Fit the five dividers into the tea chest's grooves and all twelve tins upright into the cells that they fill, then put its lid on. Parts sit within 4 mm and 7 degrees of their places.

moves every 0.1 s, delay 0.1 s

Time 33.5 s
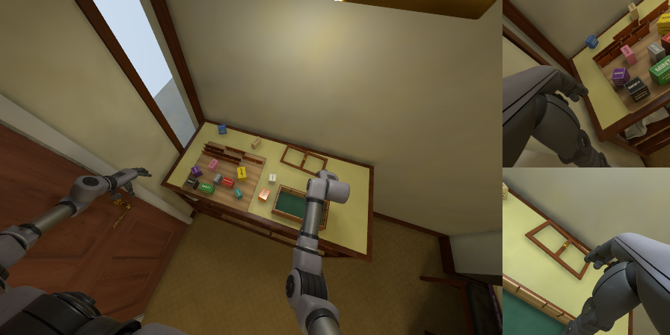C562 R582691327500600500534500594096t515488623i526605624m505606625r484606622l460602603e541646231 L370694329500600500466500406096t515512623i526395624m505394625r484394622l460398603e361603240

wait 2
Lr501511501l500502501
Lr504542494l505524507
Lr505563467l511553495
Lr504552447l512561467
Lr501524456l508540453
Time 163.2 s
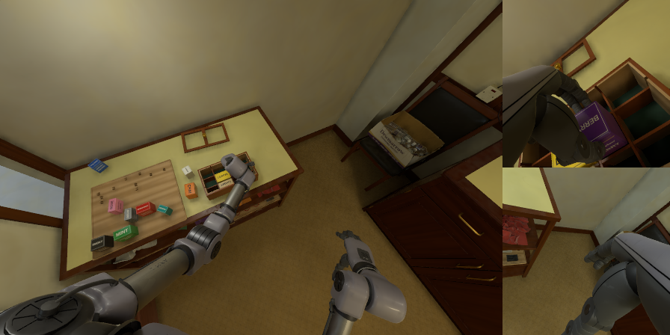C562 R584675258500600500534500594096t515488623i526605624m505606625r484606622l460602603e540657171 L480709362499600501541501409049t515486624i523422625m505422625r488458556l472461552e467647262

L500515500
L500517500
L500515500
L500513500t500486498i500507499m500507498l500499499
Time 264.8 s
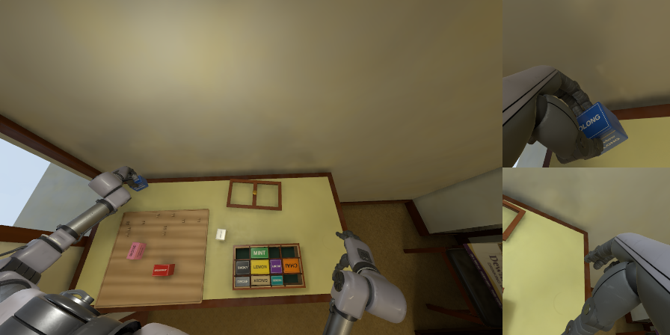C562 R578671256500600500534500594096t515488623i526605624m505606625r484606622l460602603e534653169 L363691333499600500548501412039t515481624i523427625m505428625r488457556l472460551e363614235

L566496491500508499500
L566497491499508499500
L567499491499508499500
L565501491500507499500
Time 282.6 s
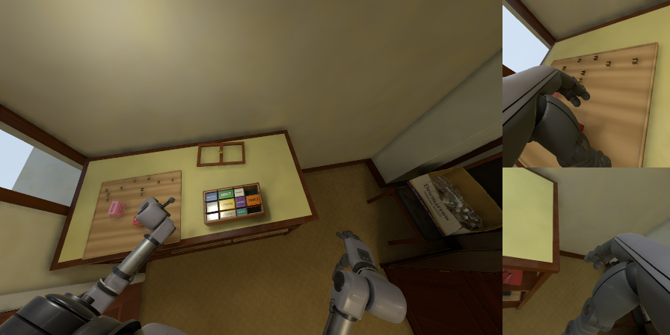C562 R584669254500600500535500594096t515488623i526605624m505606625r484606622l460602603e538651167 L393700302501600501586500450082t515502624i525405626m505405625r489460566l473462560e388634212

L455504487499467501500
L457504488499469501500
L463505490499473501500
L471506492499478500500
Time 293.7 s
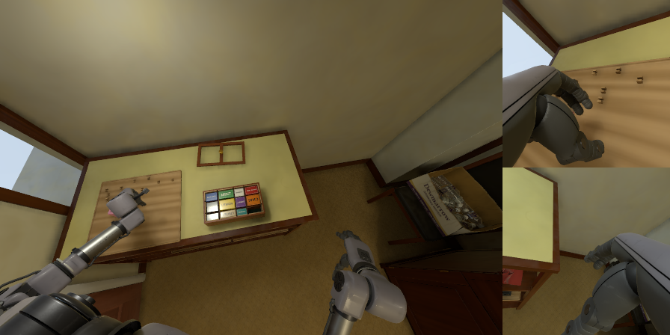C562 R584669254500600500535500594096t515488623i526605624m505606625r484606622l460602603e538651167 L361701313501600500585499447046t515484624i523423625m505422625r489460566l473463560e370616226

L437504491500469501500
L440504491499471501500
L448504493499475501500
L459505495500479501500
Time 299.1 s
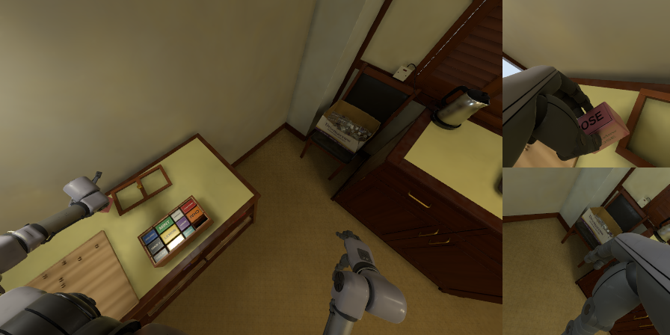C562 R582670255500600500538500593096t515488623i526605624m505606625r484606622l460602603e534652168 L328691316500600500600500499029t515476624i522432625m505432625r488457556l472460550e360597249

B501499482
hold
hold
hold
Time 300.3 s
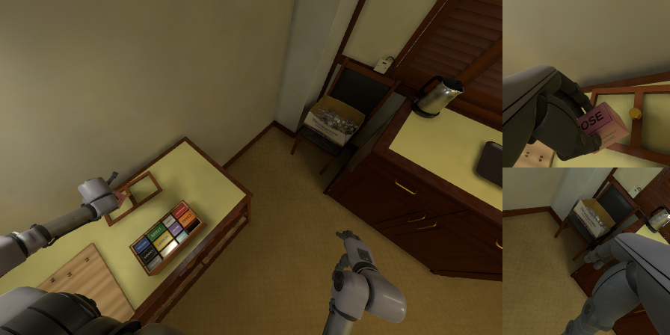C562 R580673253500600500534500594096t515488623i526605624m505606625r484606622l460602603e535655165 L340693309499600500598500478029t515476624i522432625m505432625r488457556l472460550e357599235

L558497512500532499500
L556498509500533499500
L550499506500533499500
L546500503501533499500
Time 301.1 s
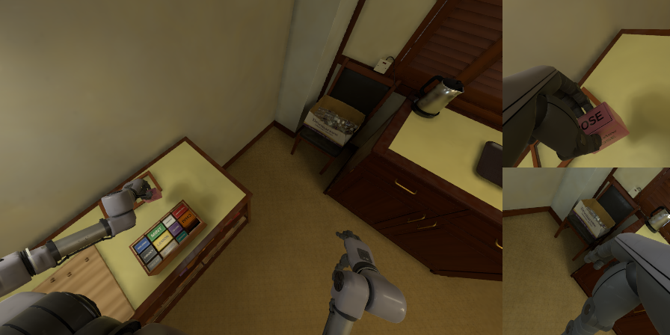C562 R580673253500600500534500594096t515488623i526605624m505606625r484606622l460602603e535655165 L384691313499600500531500405029t515476624i522432625m505432625r488457556l472460550e357601227

L530501493500534500500
L527502492500534499500
L525502490500534499500
L523502489500534499500
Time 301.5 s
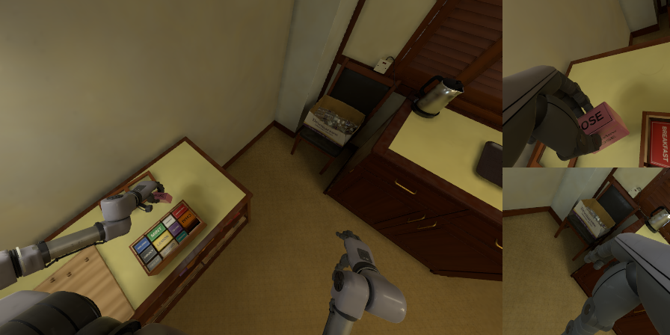C562 R580673253500600500534500594096t515488623i526605624m505606625r484606622l460602603e535655165 L396691310499600501481501402029t515476624i522432625m505432625r488457556l472460550e355595230

L522502487500533499500
L520502486499533499500
L517502487499531500500
L515502488500529500500
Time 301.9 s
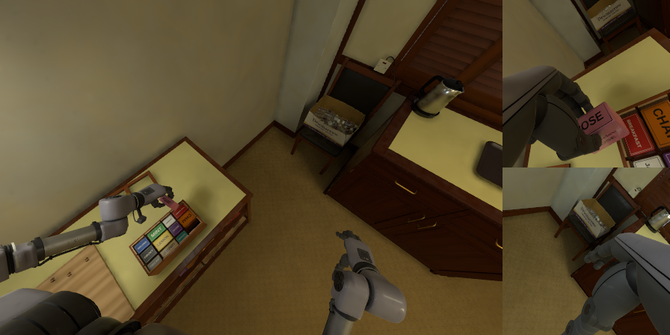C562 R580673253500600500534500594096t515488623i526605624m505606625r484606622l460602603e535655165 L404692304500600501442500419029t515476624i522432625m505432625r488457556l472460550e355593232

L513502489500525499500
L510501491500521500500
L509501492500518500500
L508501493499518500500e503487522
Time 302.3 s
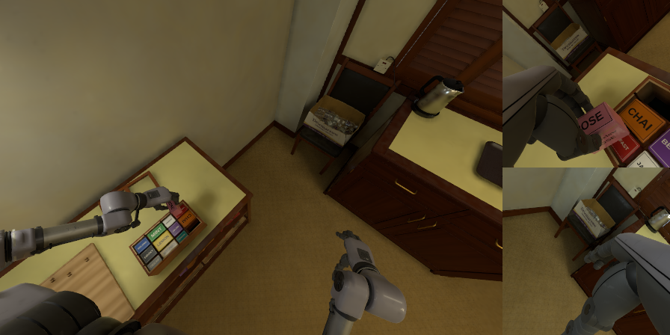C562 R580673253500600500534500594096t515488623i526605624m505606625r484606622l460602603e535655165 L409693300501600501417501444029t515476624i522432625m505432625r488457556l472460550e355587240

L508501492499519501500e503499510
L512500489500522501500e501514495
L513501488500523500500e502527485
L515501487499527499500e505538480
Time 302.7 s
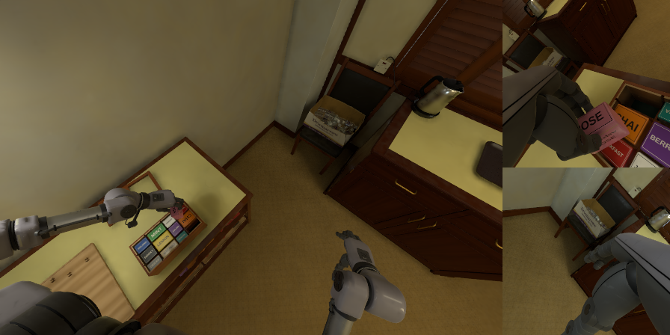C562 R580673252500600500534500594096t515488623i526605624m505606625r484606622l460602603e535655165 L414694295500600501403501475029t515476624i522432625m505432625r488457556l472460550e356591241

L516501486499531500500
L517502485500533500500
L517503484500534500500
L516503485499533500500
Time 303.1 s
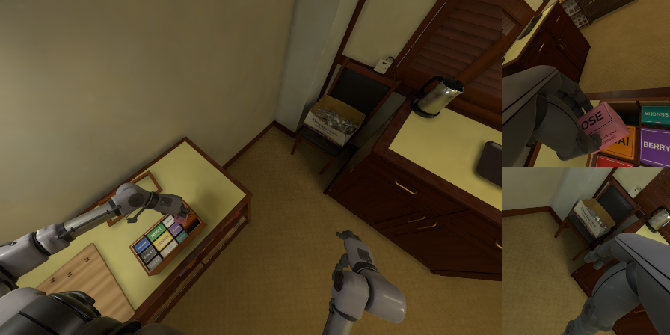C562 R580673253500600500534500594096t515488623i526605624m505606625r484606622l460602603e535655165 L421694289501600501401501516029t515476624i522432625m505432625r488457556l472460550e360606235

L516504486499531501500
L514505488500527501500
L511506489500523501500
L507506492500517501500
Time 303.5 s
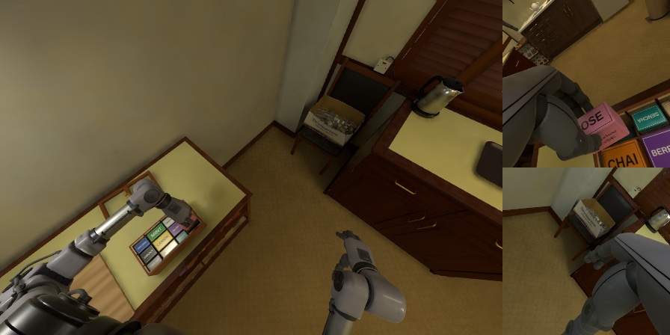C562 R580673253500600500534500594096t515488623i526605624m505606625r484606622l460602603e535655165 L428696283502600500420502560029t515476624i522432625m505432625r488457556l472460550e376631230

L505507495500511501500
L502506498499505501500
hold
hold
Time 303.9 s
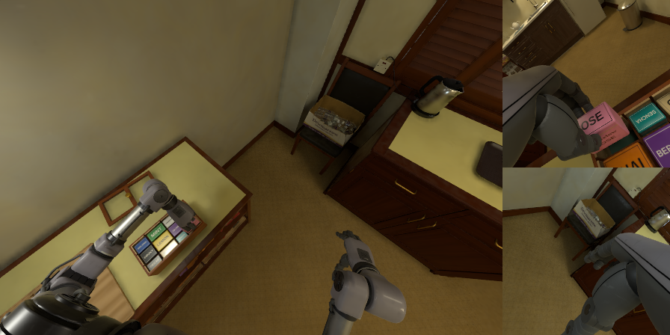C562 R580673253500600500534500594096t515488623i526605624m505606625r484606622l460602603e535655165 L429698282502600499427502568029t515476624i522432625m505432625r488457556l472460550e382637229

hold
L501502500499500501500
L501505500499500502500
L501508501
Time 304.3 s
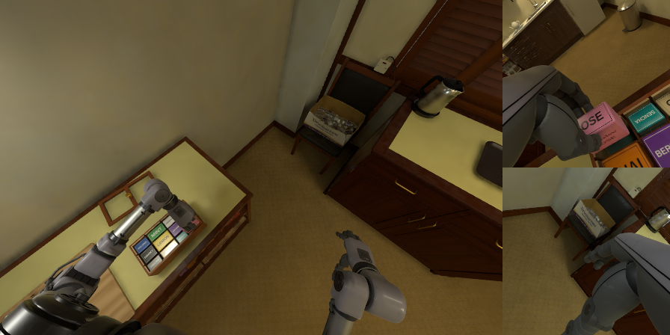C562 R580673253500600500534500594096t515488623i526605624m505606625r484606622l460602603e536655165 L430699281501600498427501568029t515476624i522432625m505432625r488457556l472460550e383638229

L500511500t503483496m500507498
L500511500
L500511500
L500510500
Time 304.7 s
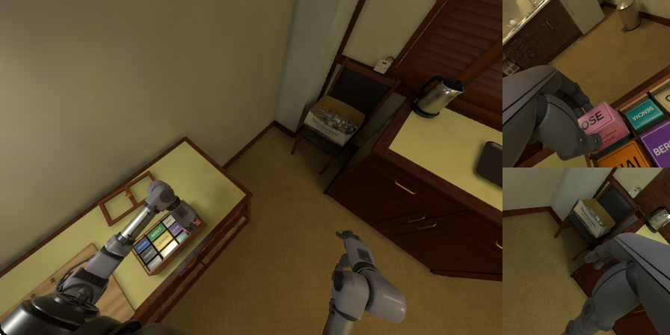C562 R580673253500600500534500594096t515488623i526605624m505606625r484606622l460602603e535655165 L430704282500600498427501568029t516476624i522432625m505432625r488457556l472460550e388642228

L500509500
L500507500
L500505500
L500503500
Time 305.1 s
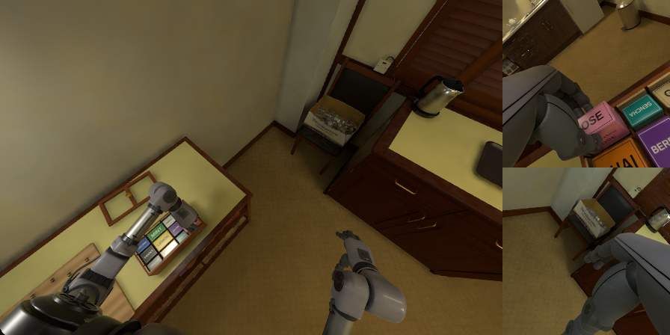C562 R580673253500600500534500594096t515488623i526605624m505606625r484606622l460602603e535655165 L430707282500600498426501568029t516476624i522432625m505432625r488457556l472460550e390643227

hold
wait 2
Lt501483496
hold
hold
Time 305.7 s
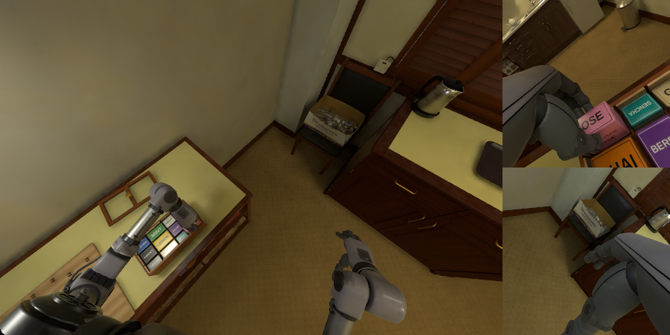C562 R580673253500600500534500594096t515488623i526605624m505606625r484606622l460602603e535655165 L430708282500600498427501568029t516476624i522432625m505432625r488457556l472460550e391644227

hold
L500506499
L500512499t501487497i500507498m500506498
L501511500t500496499i500502499m500502499
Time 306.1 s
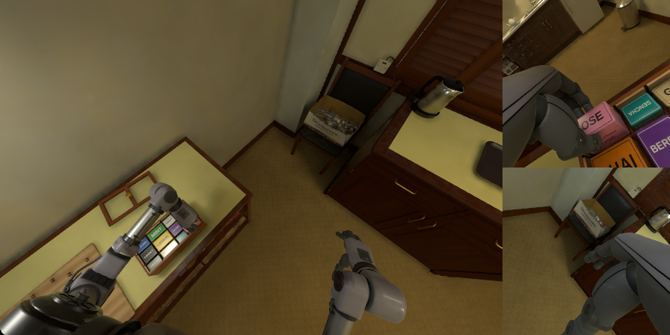C562 R580673253500600500534500594096t515488623i526605624m505606625r484606622l460602603e535655165 L430709281500600498427501568029t515476624i522432625m505431625r488457556l472460550e392645227

L500507500t500501500i500499500m500499500
hold
L500501500i500499500m500499500
Lt500501500i500499500m500499500
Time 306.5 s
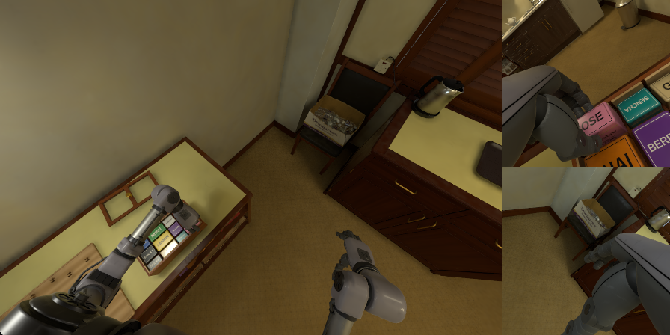C562 R580673253500600500534500594096t515488623i526605624m505606625r484606622l460602603e535655165 L430712281500600498426501568032t515478624i523430625m505430625r488457556l472460550e394645227

Lt500503500i500497500m500497500
L500500500t500504500i500497500m500497500
Lt500502500i500497500m500497500r500502504l500502504
L499499501500499500500r500503506l500501505
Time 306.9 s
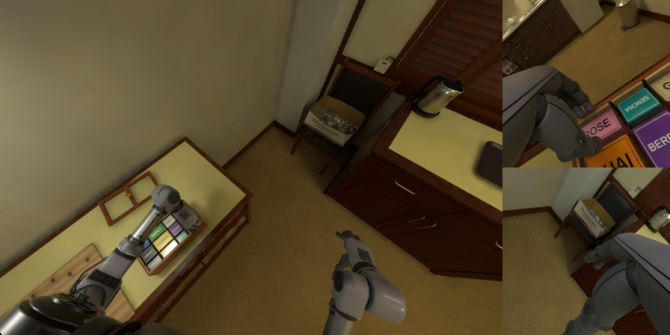C562 R580673253500600500534500594096t515488623i526605624m505606625r484606622l460602603e535655165 L430712281500600498427501568037t515480624i523428625m505428625r488457556l472460550e394646227

L497493503500495500500r500503507l500500506
L493486506500491500500t500499500r500501506l500501505
L487486511499484500500
L482489516500477499500m500501500l500501503
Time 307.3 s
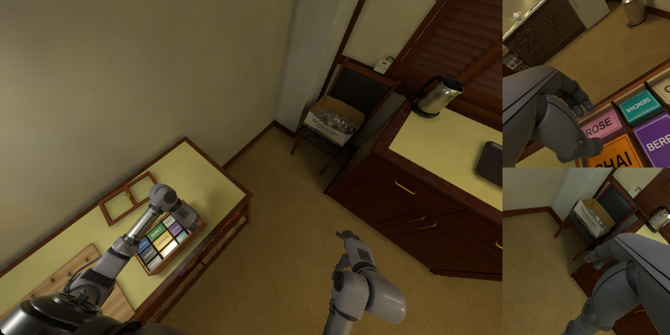C562 R580673253500600500534500594096t515488623i526605624m505606625r484606622l460602603e536655165 L428708283500600498420501560039t515480624i523426625m505426625r489460564l473462557e385640228

L478492520500471499500r500500501
L477495521500469500500l500500501
L476496523500467500500
L476497523501467500500
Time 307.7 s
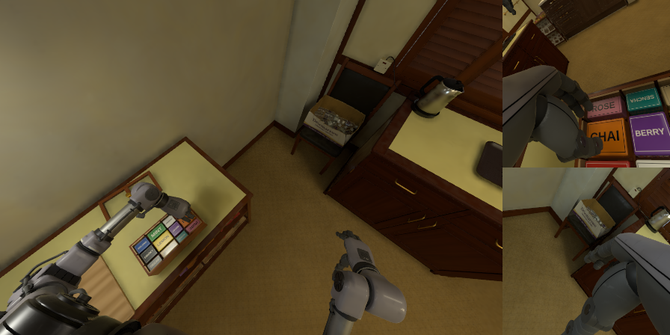C562 R580673253500600500534500594096t515488623i526605624m505606625r484606622l460602603e536655165 L420705291500600498404501527038t515480624i523426625m505427625r489460566l473462560e374629230

L475498523501467500500
L475498522501467500500
L475498522501468500500
L474498522501467500500
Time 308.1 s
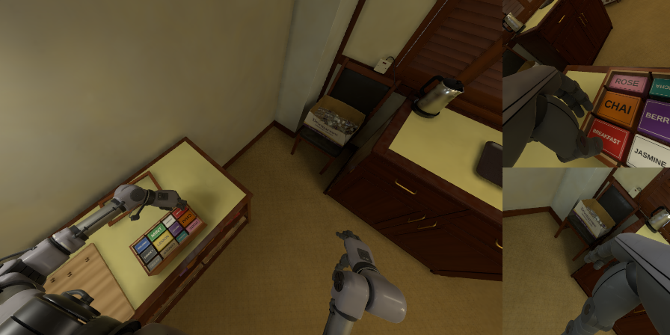C562 R580673253500600500534500594096t515488623i526605624m505606625r484606622l460602603e536655165 L410704300501600498402500479038t515480624i523426625m505427625r489460566l473462560e364615232

L473498521501467500500
L471498520501466500500
L469499520501466500500
L468500519501467501500
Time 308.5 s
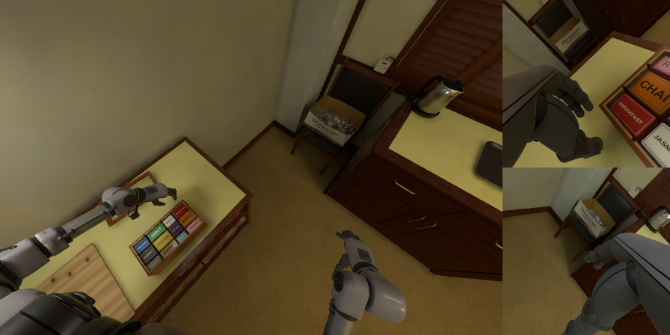C562 R580673253500600500534500594096t515488623i526605624m505606625r484606622l460602603e536655165 L398703310501600499424500435038t515480624i523426625m505427625r489460566l473462560e360608232

L466501516500468501500
L463501515500467501500
L459501514501467501500
L458502513501467501500
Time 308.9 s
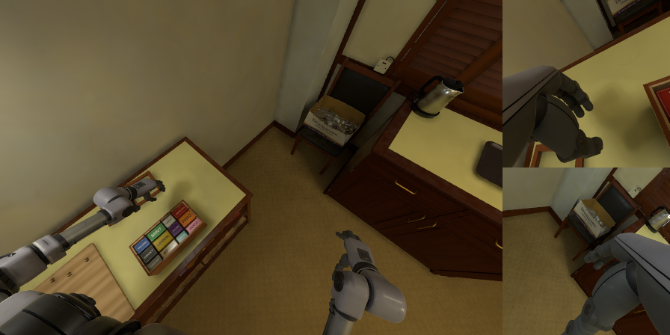C562 R580673253500600500534500594096t515488623i526605624m505606625r484606622l460602603e536655165 L381703318502600499468499405038t515480624i523426625m505427625r489460566l473462560e361610228

L452504511501467501500
L448505508501467501500
L443506505500467501500
L440507504500467501500
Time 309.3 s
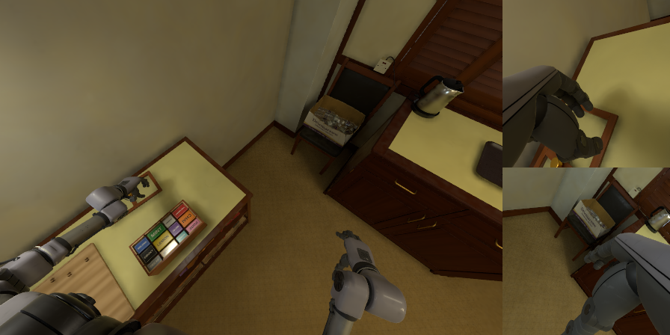C562 R580673253500600500534500594096t515488623i526605624m505606625r484606622l460602603e536655165 L363704322502600500511500401038t515480624i523426625m505427625r489460566l473462560e362613227

L439509503500467502500
L443512502500469502500
L456520501500476501500
L472526501500485501500
